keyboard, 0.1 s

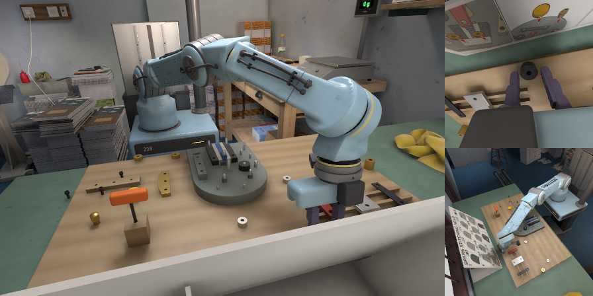R 177 311 321, 3 98 -17, -97 -1 -22, 33. Camera 349, -2 44 90, 100 4 0

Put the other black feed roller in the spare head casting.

> f3 x1
